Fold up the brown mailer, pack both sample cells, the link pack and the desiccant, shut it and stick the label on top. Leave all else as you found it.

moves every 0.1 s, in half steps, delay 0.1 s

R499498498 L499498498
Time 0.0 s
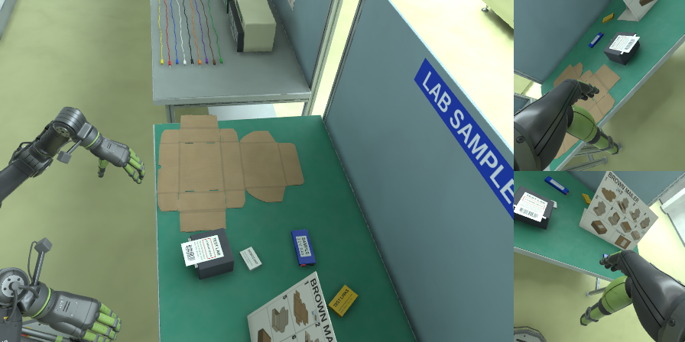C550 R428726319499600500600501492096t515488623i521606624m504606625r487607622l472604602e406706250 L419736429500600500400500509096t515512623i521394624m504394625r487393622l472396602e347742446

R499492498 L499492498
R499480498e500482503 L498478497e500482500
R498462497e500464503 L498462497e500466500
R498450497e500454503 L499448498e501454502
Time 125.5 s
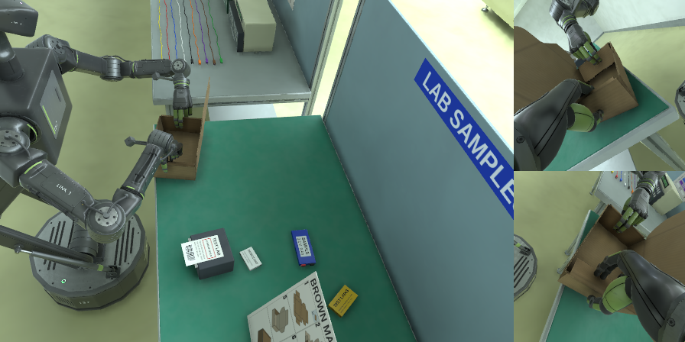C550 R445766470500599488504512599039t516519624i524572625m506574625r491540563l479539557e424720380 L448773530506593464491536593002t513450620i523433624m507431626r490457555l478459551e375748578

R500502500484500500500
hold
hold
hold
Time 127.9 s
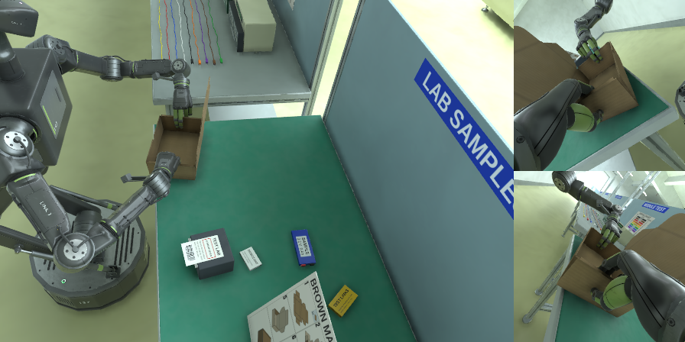C550 R444769467501590544503456590013t516534622i524562626m506562626r490541561l479540556e405732363 L448773530506593464491536593002t513449620i523433624m507431626r490457555l478459551e375748578

Rt501512496i498486495m500488495l500500499
Rt501513496i497485495m500487494r500501499
hold
Rt501515495i497484494m499486493
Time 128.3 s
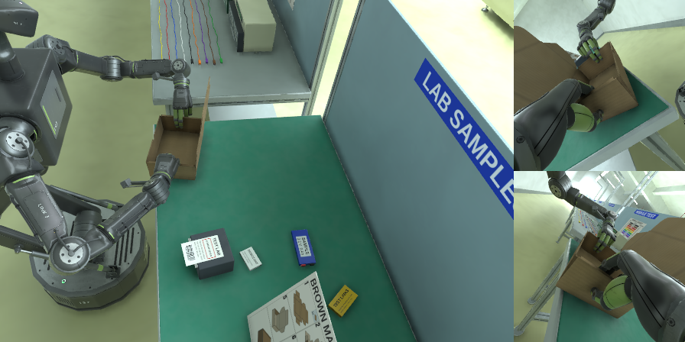C550 R444768467502587549503451587012t516535622i524562626m507562626r490541561l478540555e402735362 L448773530506593464491536593002t513449620i523433624m507431626r490457555l478459551e375748578

hold
Rt502517494i497483494m499485493r500500499
hold
Rt502519493i497483493m499485492l500500499
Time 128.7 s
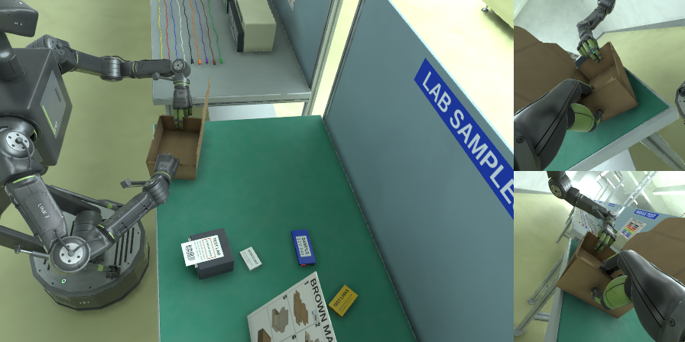C550 R444768467502587549503451587012t516535622i524561626m506562626r490542560l478540555e402735362 L448773530506593464491536593002t513449620i523433624m507431626r490457555l478459551e375748578

hold
Rt503521491i497482492m499484491r500500499
hold
Rt503522490i497482492m499484491l501501499
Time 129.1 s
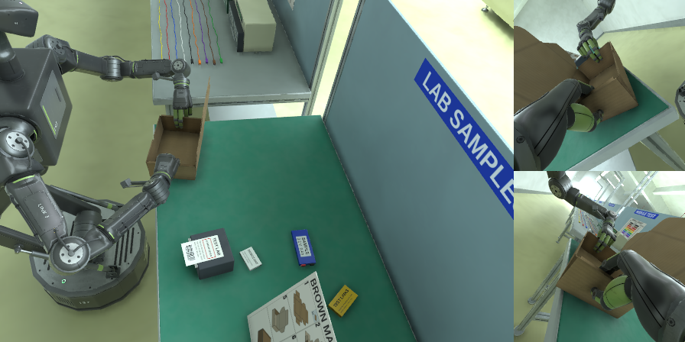C550 R444768467502587549503451587010t516535622i523560626m507561625r490542559l478540554e402735362 L448773530506593464491536593002t513449620i523433624m507431626r490457555l478459551e375748578

hold
Rt503524490i497481492m498483491r500501499
hold
R502498499t503525489i497480491m498482490
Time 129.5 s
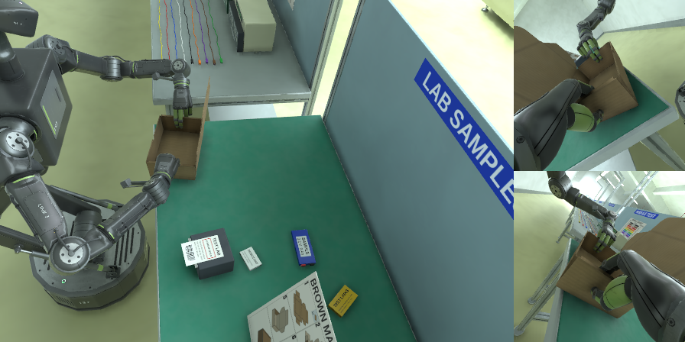C550 R444768467502587549503451587010t516536622i523560625m506561625r490542558l479541553e402735362 L448773530506593464491536593002t513449620i523433624m507431626r490457555l478459551e375748578

R502502499t504526488i497479491m499481490r500500499l500500499
R503504500
R501504502t504528487i496479491m499481489
R504508502
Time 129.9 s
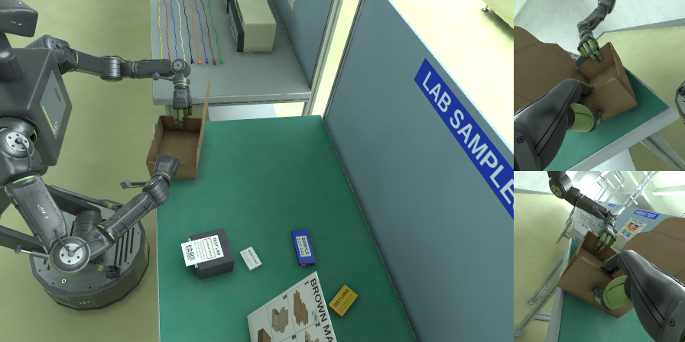C550 R444769467502587549503451587009t515536622i522560625m506560625r490542558l479541552e402735362 L448773530506593465491536593002t513449620i523433624m507431626r490457555l478459551e375748578

R502510503t505530486i498478490m499480489r500501499
R502510503
R502510503t505531484i496477489m498479488
hold
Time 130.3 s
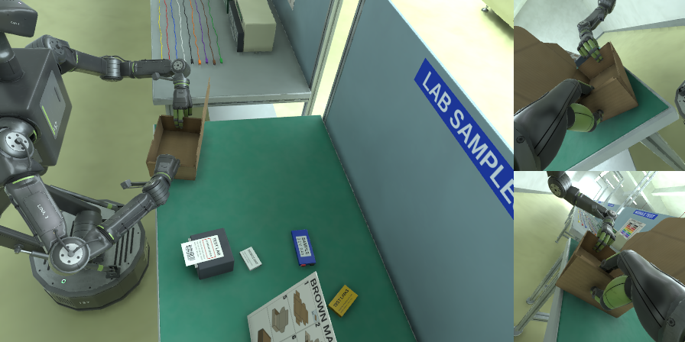C550 R445769467502587550503450587009t517536622i526559625m511560625r490543557l478541552e402735362 L448773530506593465491536593002t513449620i523433624m507431626r490457555l478459551e375748578

Rt503532483i494477489r499500499l500501499
hold
hold
Rt505531484i497476489m501478487
